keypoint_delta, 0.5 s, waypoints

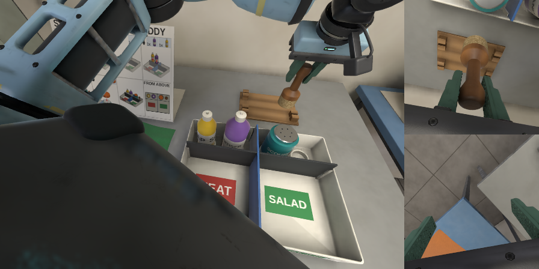R 514 191 -134, 0 100 0, -76 0 65, 110. L 236 232 341, 6 95 31, -98 0 18, 28. Base. Head 40 54. Camera 1278, 0 81 58, 100 0 0

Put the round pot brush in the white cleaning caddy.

R500500500 L547489417554500491494500489 B500500500
